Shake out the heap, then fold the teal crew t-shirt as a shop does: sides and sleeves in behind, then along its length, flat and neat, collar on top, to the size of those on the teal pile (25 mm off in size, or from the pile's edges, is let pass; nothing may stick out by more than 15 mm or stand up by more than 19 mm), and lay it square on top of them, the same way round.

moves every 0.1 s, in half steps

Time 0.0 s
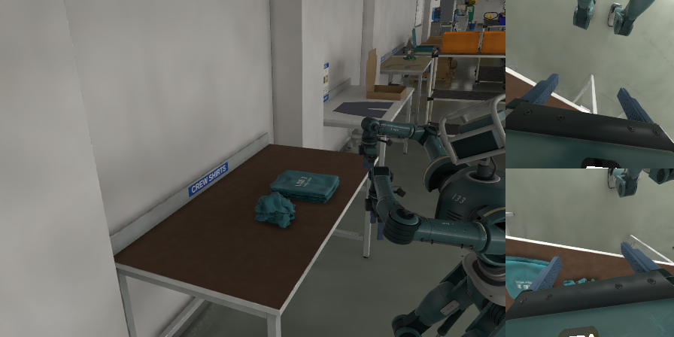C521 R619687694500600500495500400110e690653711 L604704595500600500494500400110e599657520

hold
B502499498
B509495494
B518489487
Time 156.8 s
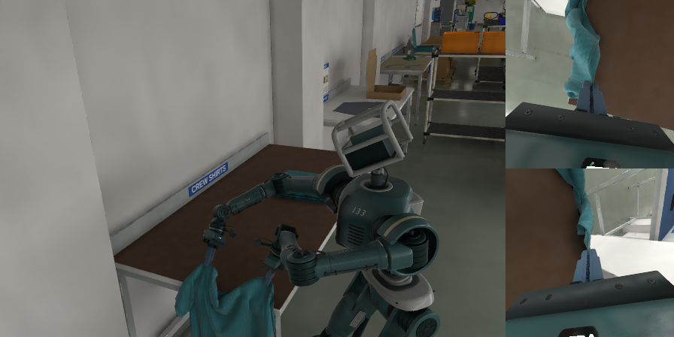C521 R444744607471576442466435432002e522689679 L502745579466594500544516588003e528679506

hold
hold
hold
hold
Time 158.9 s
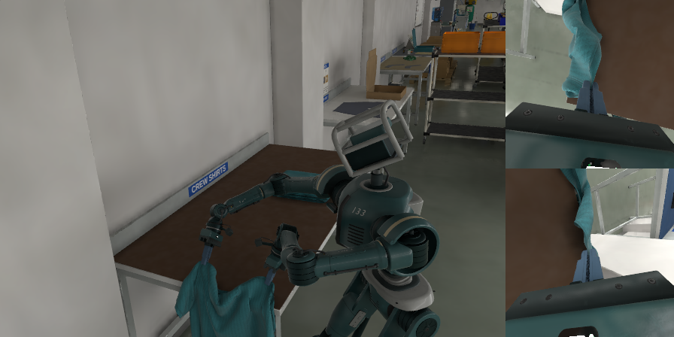C521 R440744611472576442466435432002e521690678 L504745580466594500544516588003e528679507

R470498528 L512500510
R470500528 L510500509
R471500526 L510500509
R470500528 L510500509
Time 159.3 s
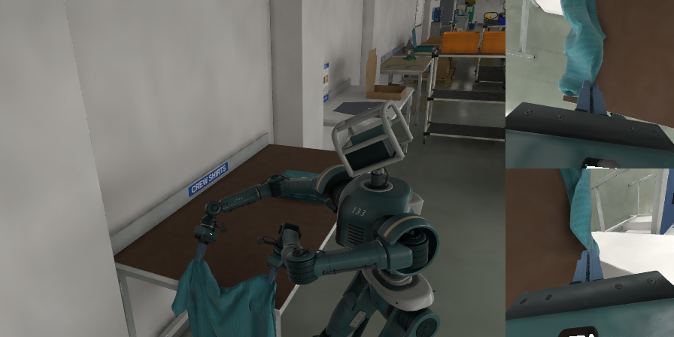C521 R433744617472576442466435432002e519691675 L506745582466594500544516588003e527679508

R470500528 L510500507
R473500527 L510500507
R483500515
L503500503
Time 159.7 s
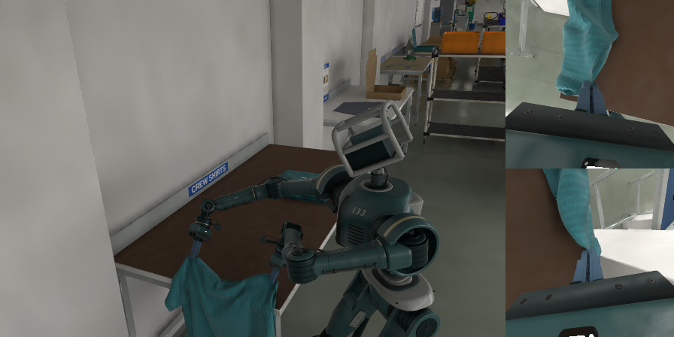C521 R428744622472576442466435432002e516691672 L507745584466594500544516588003e527679510

R499500502
hold
hold
hold
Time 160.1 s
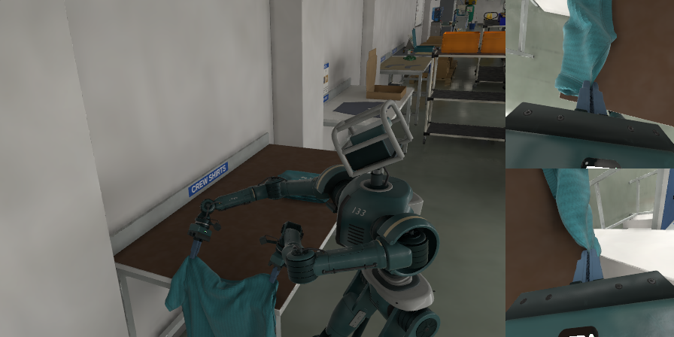C521 R428745622471576442466435432002e516691672 L508746584466594500544516588003e527679510

hold
hold
hold
hold
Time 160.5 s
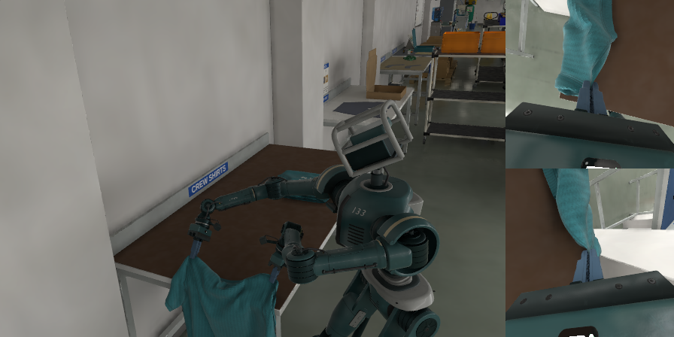C521 R428745622471576442466435432002e516691672 L508746584466594500544516588003e527679510

hold
hold
hold
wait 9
B497497500
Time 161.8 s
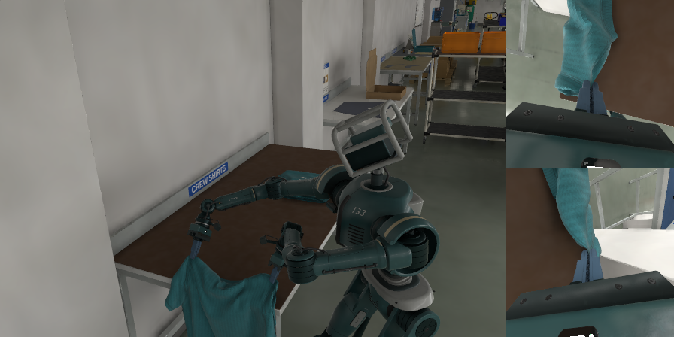C521 R428745622471576442466435432002e516691672 L508746584466594500544516588003e527679510

B493493500
B489488500
R501498503 B484483500
B480478500
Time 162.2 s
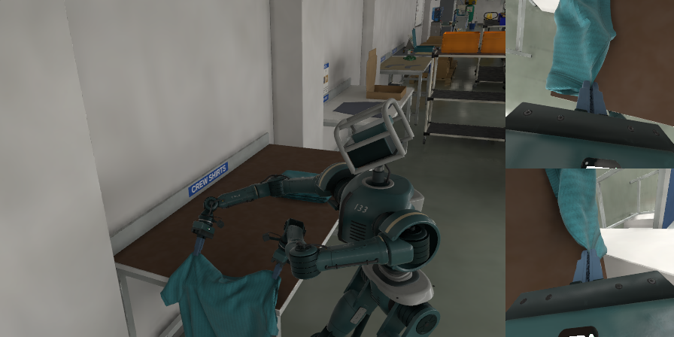C521 R432745629472576442466435432003e519691677 L511746591466594500544516588003e530679515

B477474499
B474471499
B471468500
B468466500
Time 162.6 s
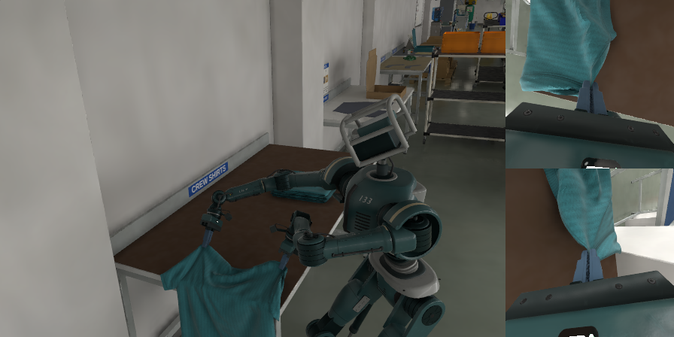C521 R439744645471576442466435432003e526691692 L519746606466594500545516588003e537679530

B466464499
B465463499
B465462500
B465462500
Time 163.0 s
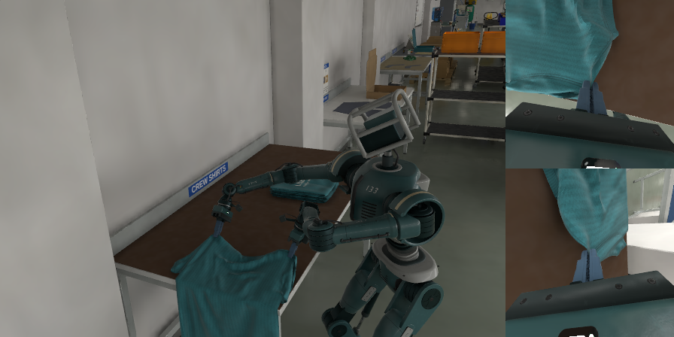C521 R450744665471576442466435432003e537691712 L529745626466594500545516588003e547679549

B466463500
B468465499
B470467499
B472470500
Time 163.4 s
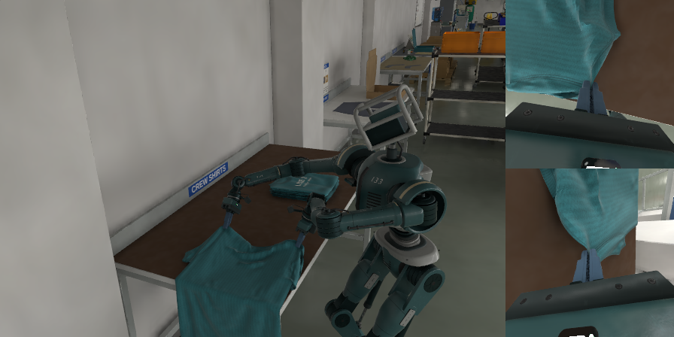C521 R459744683471576442465435432003e546691730 L538745644466594500545516588003e557679568

B475473500
B478476500
B482480500
B486485500
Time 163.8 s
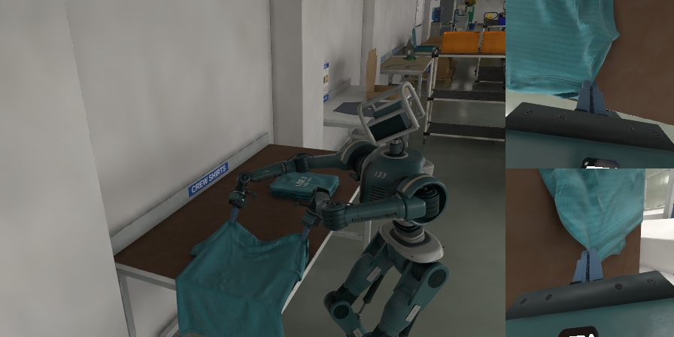C521 R465744695471576442466435432003e553691743 L544745656466594500545516588003e563679581

B490490500
B495494500
hold
hold
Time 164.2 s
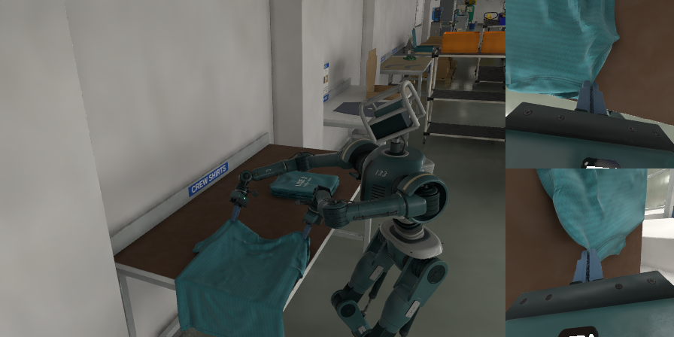C521 R466744697471576442465435432003e554691747 L545745659466594500545516588003e565679584

hold
hold
hold
hold
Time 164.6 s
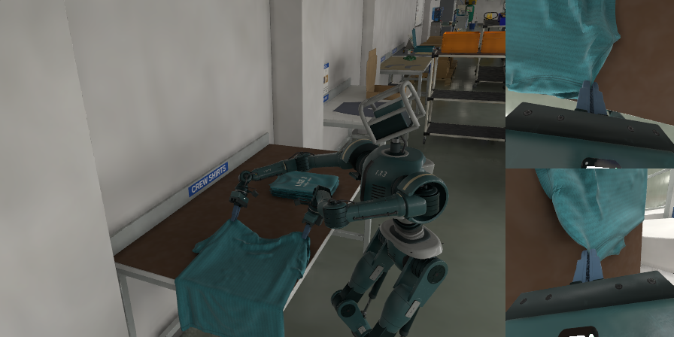C521 R466744697471576442465435432003e554691747 L545745659466594500545516588003e565679584

hold
hold
hold
hold
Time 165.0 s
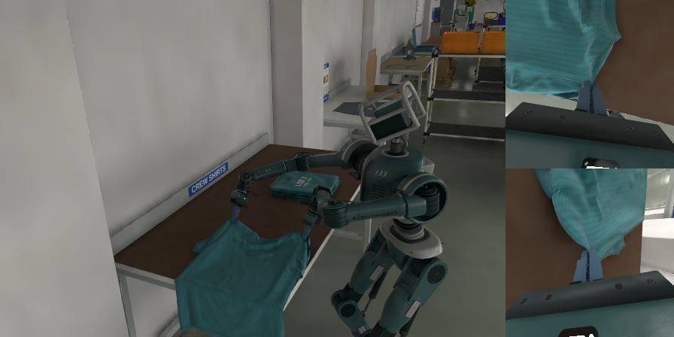C521 R466744697471576442465435432003e554691747 L545745659466594500545516588003e565679584

hold
hold
hold
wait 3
R500476500 L502476501
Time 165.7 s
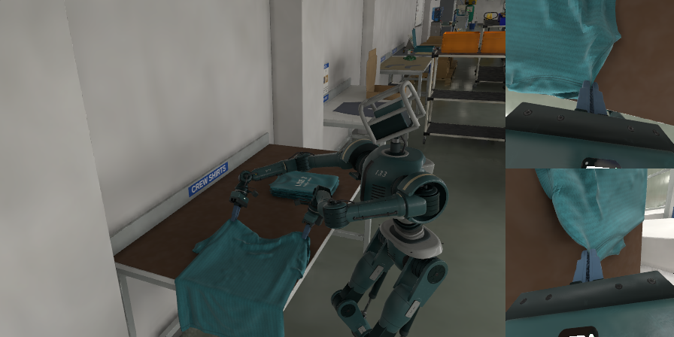C521 R466744697471576442465435432003e554691747 L545745659466594500545516588003e565679584

R500454500 L502454501
R500444500 L502444501
R500446500 L502446501500498500500
R499446502 L504444501
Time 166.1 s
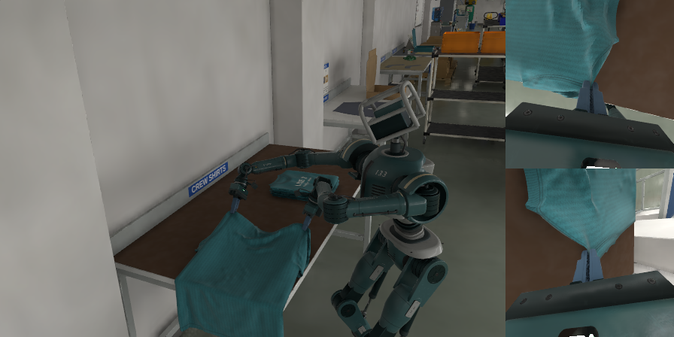C521 R466733697471576442466435432003e554687748 L546733659466594500544516588003e564674584

R499444502 L504444501
R500444500499498502500 L502444501
R500450500 L502448501
R500468500 L502468501
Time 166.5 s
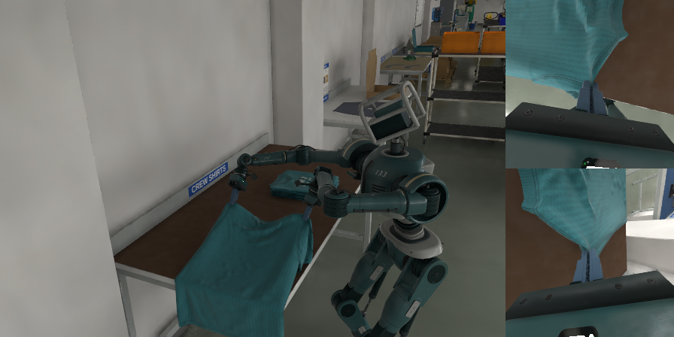C521 R466722697471576442466435432002e554684749 L546722659466594500544516588003e564668583

hold
hold
L500500500
hold
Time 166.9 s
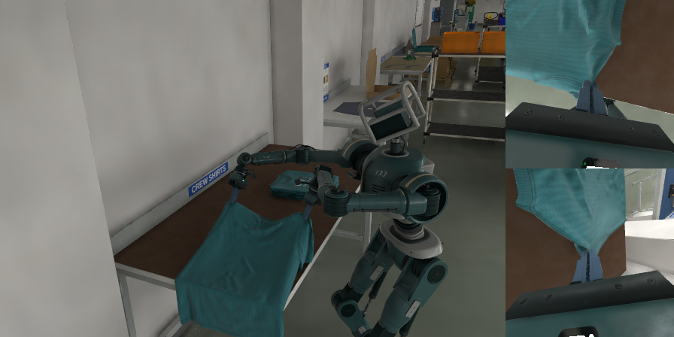C521 R466721697471576442466435432002e554683749 L546722659466594500544516588003e564667583

hold
hold
R500502500
hold
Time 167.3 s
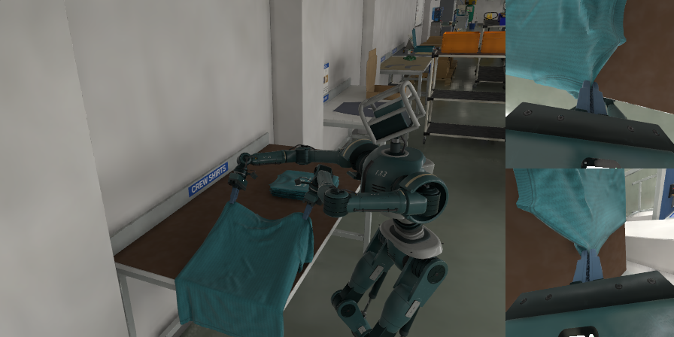C521 R466721697471576442466435432002e554683749 L546722659466594500544516588003e564667583

hold
hold
hold
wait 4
B499498500
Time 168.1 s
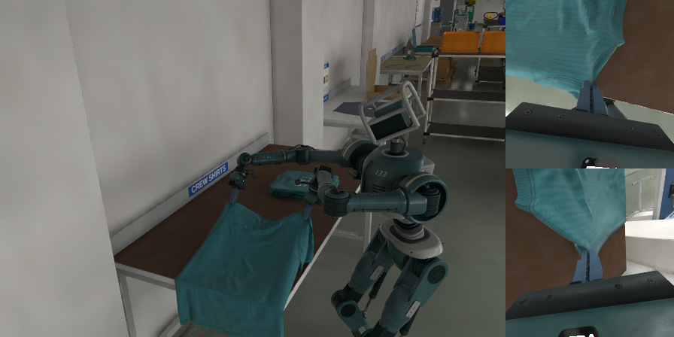C521 R466721697471576442466435432002e554683749 L546722659466594500544516588003e564667583

B494493500
B486485500
B479478499
B474472499
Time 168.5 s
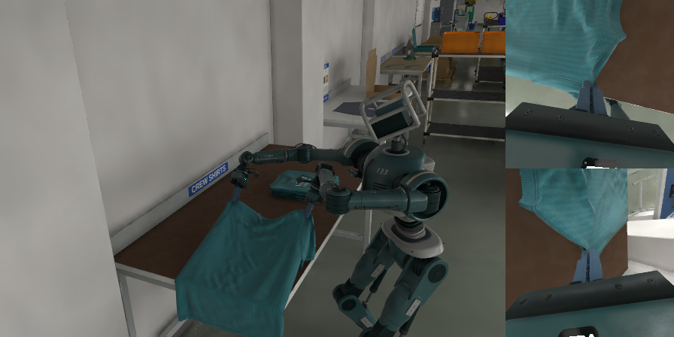C521 R469722703471576442466435432002e557683756 L549722665466594500544516588003e568667590

B472469499
B471467499
B472469499
B475472500
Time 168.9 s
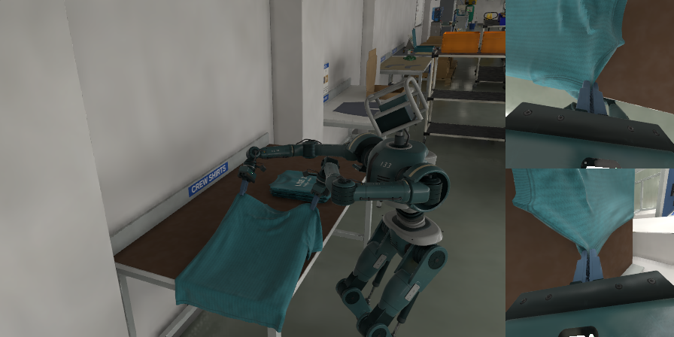C521 R477721721471576442466435432002e566683772 L558722682466594500544516588003e576667606

B480478500
B487486500
B494494500
hold
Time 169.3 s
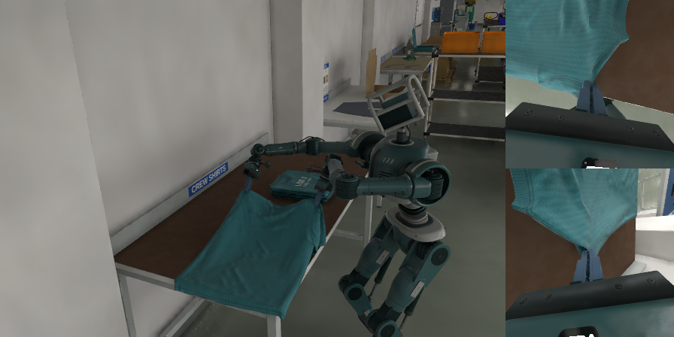C521 R482721729471576442466435432002e570683781 L562722691466594500544516588003e580667615

hold
hold
hold
hold
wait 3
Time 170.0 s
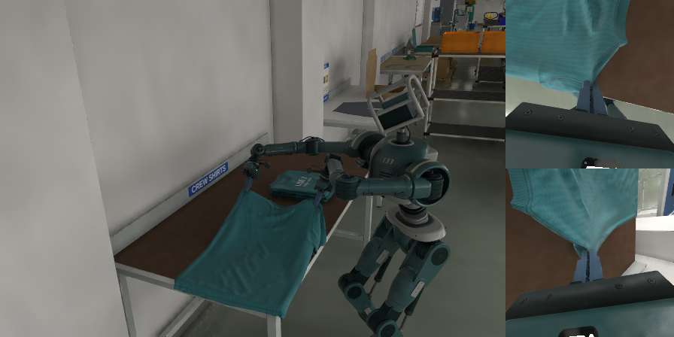C521 R481721729471576442466435432002e570683780 L562722690466594500544516588003e580667614

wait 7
R499500497 L499500497
R496500492 L496500492 B498498499
R492498485 L493500487 B496496498
R491498482 L492500485500498500500 B494495497
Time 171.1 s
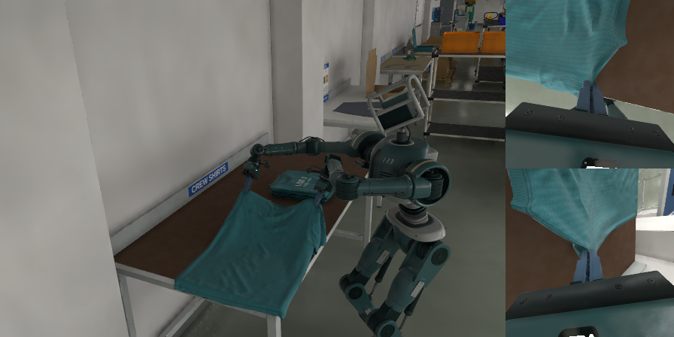C521 R481722728471576442466435432002e570683780 L562722690466594500545516588003e580667614

R488500477500498500500 L491500482 B493494497
R486500472 L488500477 B492493497
R482500469500498500500 L486500472500498500500 B491492496
R481500467 L484500470 B489491495
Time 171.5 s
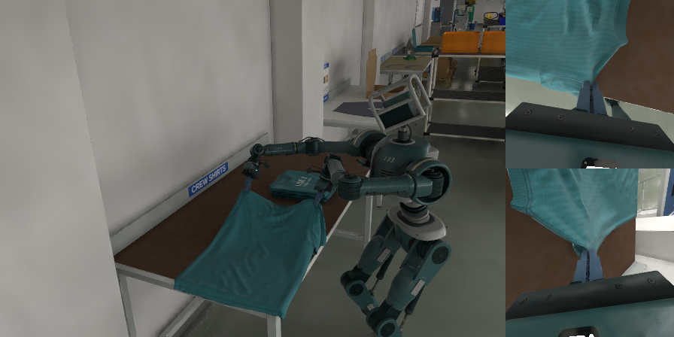C521 R481721728471576442466435432002e569684780 L562722690466594500544516588003e583667614

R482500465500498500500 L482498469500498500500 B489490495
R480498462 L483498467500498500500 B488490495
R477498459500498500500 L481500467500498500500 B488490495
R478498457 L482500465500498500500 B488490494
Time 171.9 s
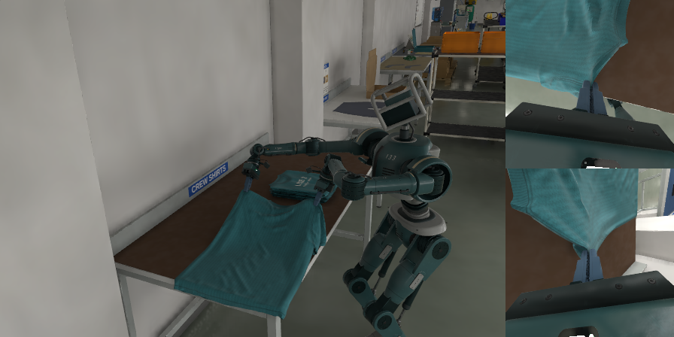C521 R481721728471576442466435432002e570684779 L562722690466594500544516588003e586667614

R479500460501498503500 L484500465500498500500 B488489494
R478500462 L483500467 B488489495
R480498462500498500500 L483500467500498500500 B488490495
R482498465500498500500 L484500470500496500500 B489491495
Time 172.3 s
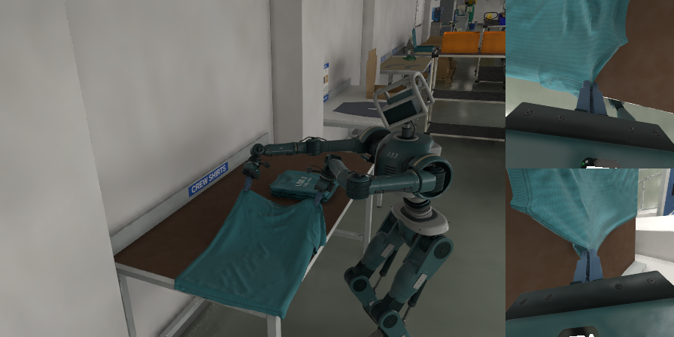C521 R481721728471576442466435432002e570683778 L562722690466594501545515588003e590668615

R483500467500498500500 L486500472 B490492496
R484500472 L487500475 B492492496
R487500475500498500500 L488500477 B493493496
R488500477 L491500482500498500500 B494494497
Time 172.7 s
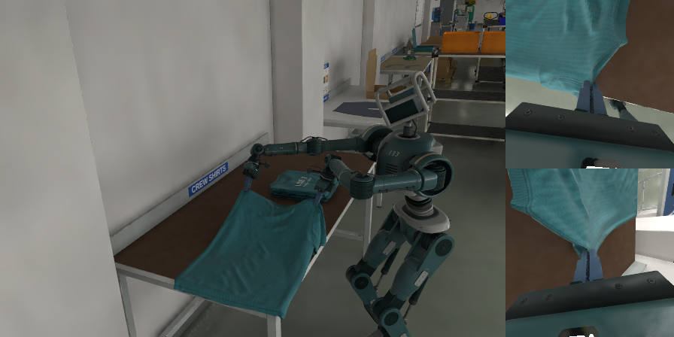C521 R481721728471576442466435432002e571682775 L562722690466594501544515588003e594668615

R491500482 L493500487 B495496498
R495500490 L495500490 B496497499
R497500495
hold
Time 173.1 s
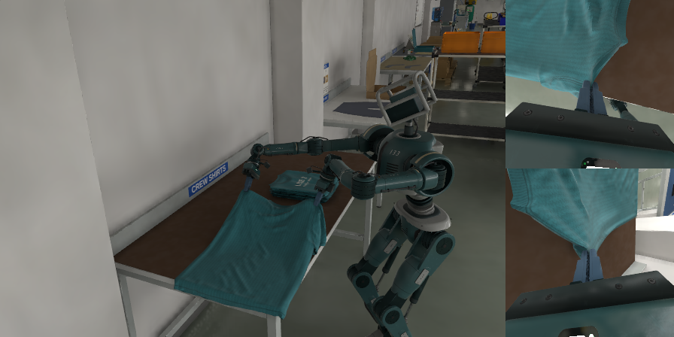C521 R482721728471576442466435432002e571681774 L562722690466594500544515588003e595668615

hold
hold
hold
hold
L500500500
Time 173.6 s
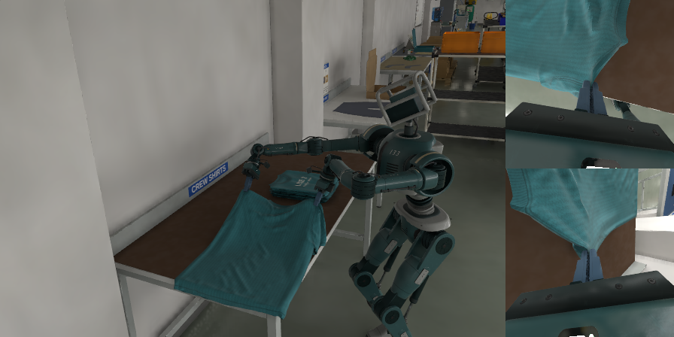C521 R481721728471576442466435432002e571681773 L562722690466594500544515588003e595668615

R509504505 L506504502498500499500
R523512514 L519512506494502500500
R533518521499502497500 L529518509490502499500
R537518522 L532518510490502499500
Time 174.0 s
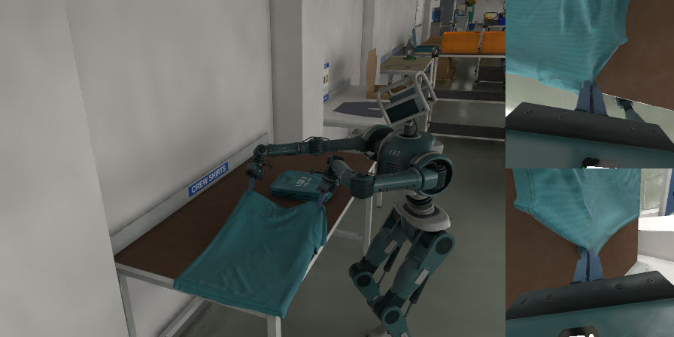C521 R485724730471576442465435432002e574684781 L565724691467594497545519587003e594668618

R540518521497502497500 L531518510490502499500
R538518520 L531520510490502499500
R537520522499502497500 L530520512490502499500
R537520522499502497500 L531518510490502499500
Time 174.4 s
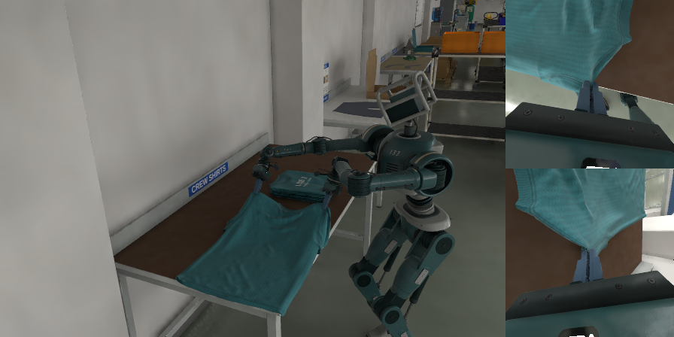C521 R493728735471576441463435434002e580687791 L572728693467594490546525585003e593669623

R537520522 L531518510490502499500
R538518520499500497500 L531518510490502499500
R538518520497500497500 L531518510490502499500
R538518520497500497500 L531518510490502499500
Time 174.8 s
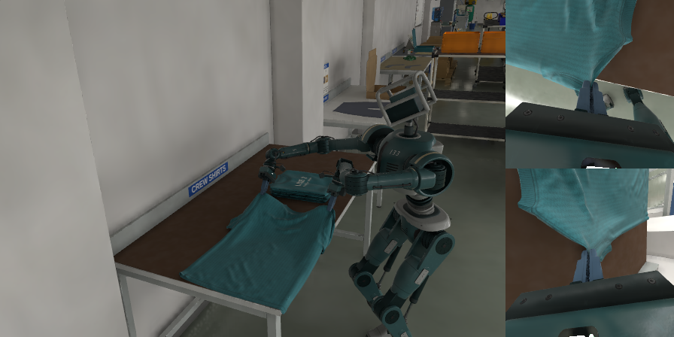C521 R503732740472575440461434435002e587689800 L579733695467593483548532582003e592670629

R535520522499502497500 L532518510490502499500
R535520522499502497500 L531520510490502499500
R538520520499502497500 L531520510490502499500
R538520520499502497500 L530518512490502499500
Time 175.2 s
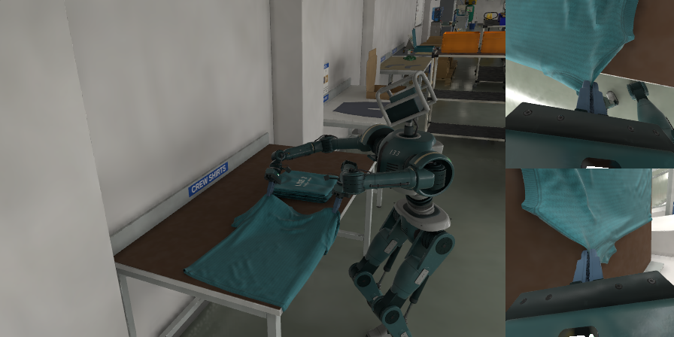C521 R510736744472575440459434437002e593690807 L585737697468592477549538578003e591672636

R537518522499500497500 L531518510488502498500
R537518522499500497500 L531518510490502499500
R529516515499502497500 L525514508492502500500
R515508507
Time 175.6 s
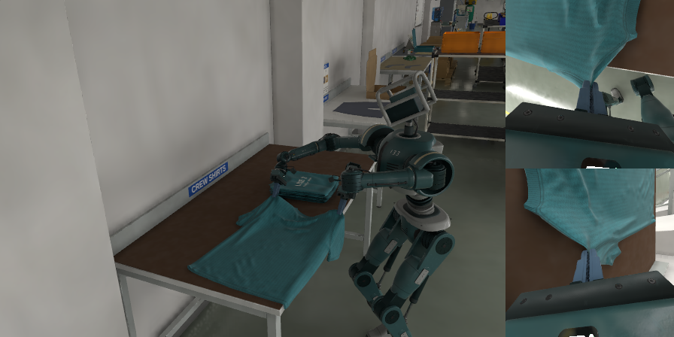C521 R517740748473575440458434438002e599689812 L591740699468590471551543575003e591674643

hold
hold
hold
hold
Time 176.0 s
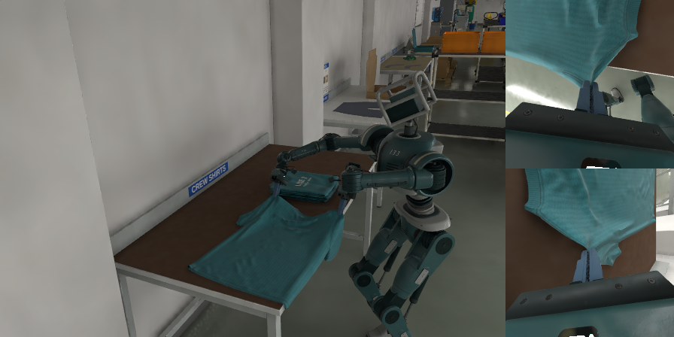C521 R517740748473575440457434438002e600689812 L591740699468590471551543575003e591674643

hold
hold
hold
hold
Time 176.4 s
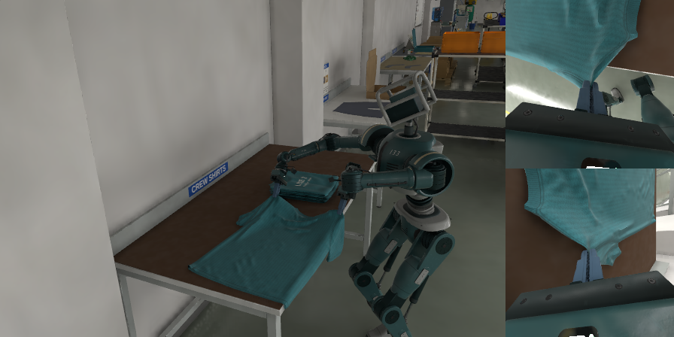C521 R517740748473575440457434438002e600689812 L591740699468590471551543575003e591674643

hold
hold
hold
hold
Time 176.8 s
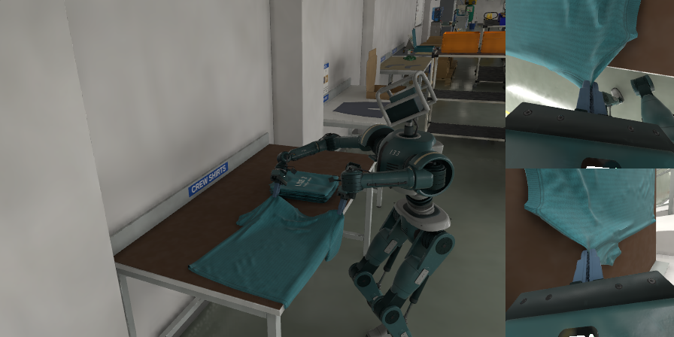C521 R517740748473575440458434438002e600689812 L591740699468590471551543575003e591674643

hold
hold
hold
hold
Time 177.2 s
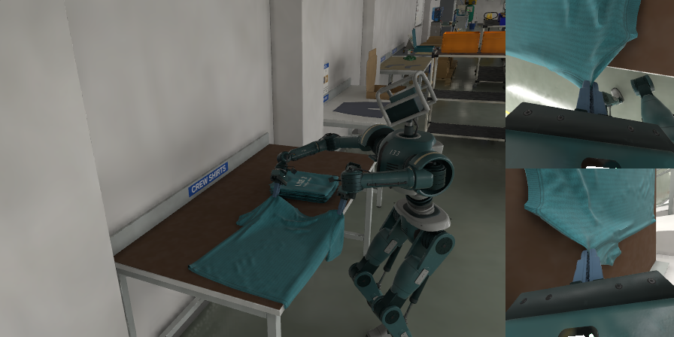C521 R517740748473575440458434438002e600689812 L591740699468590471551543575003e591674643

hold
hold
hold
hold
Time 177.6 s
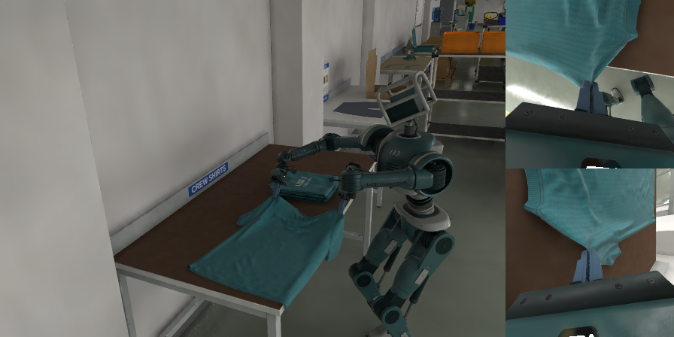C521 R517740748473575440458434438002e600689812 L591740699468590471551543575003e591674643

hold
hold
hold
hold
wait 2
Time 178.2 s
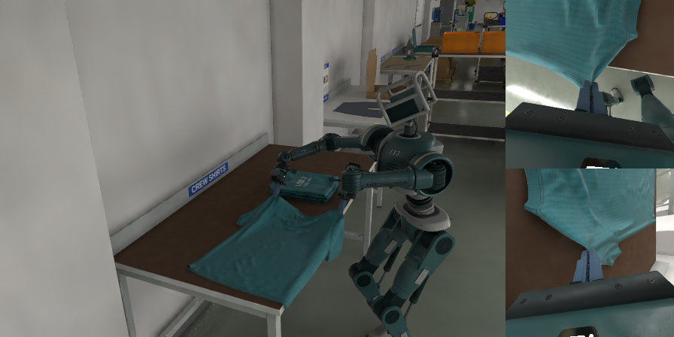C521 R517740748473575440458434438002e600689812 L591740699468590471551543575003e591674643

R494508494 L496510492
R490518486 L490518484
R487522481 L487522481
R487522481 L487520481
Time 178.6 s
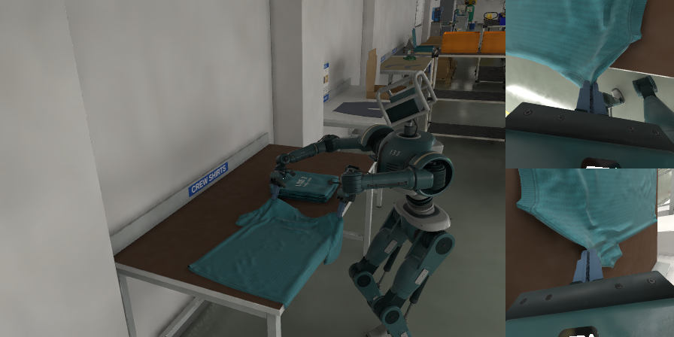C521 R515743745473575440458434438002e598691810 L589743696468590471551543575003e591675641

R487520481 L488520484
R489520482 L489522482
R492522487 L490522484
R493524489 L493524489
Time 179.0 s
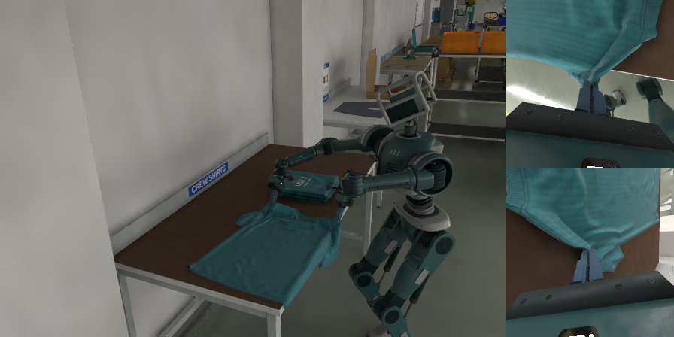C521 R513747742473575440458434437002e595694807 L587748692468590471551543575003e591677637

R492526491 L494526492
R492524491 L494524492
R492524491 L495524490
R494522492 L495524490
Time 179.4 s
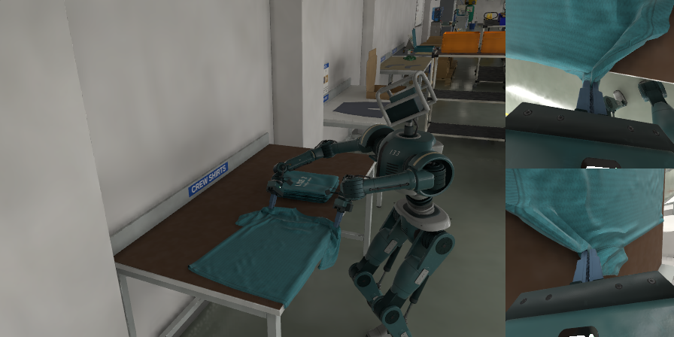C521 R512753740473575440458434437002e593696804 L586753691468590471551543575003e592679636

R498516493 L495514494
hold
hold
L500500500
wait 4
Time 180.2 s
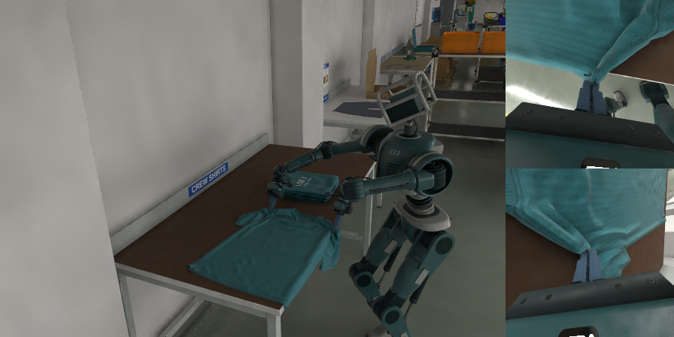C521 R511755739473575440458434437002e593697803 L585755690468590471551543575003e592680636

R507500511501498496500 L507500511503500499500
R514502521504498493500 L514502521
R517502526504498493500 L517502526504502501500
R517502526504496493500 L517502526504502501500
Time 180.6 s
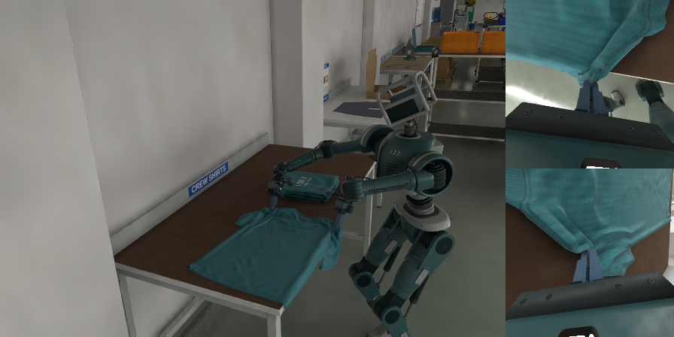C521 R514755743476577441456437436002e594696804 L587755693468591473551541576003e592681638

R517504524505496491500 L517502526504502499500
R517502524505498491500 L517502526504500499500
R519502525505498491500 L517502524504500499500
R517502524506498494500 L517502524504502501500
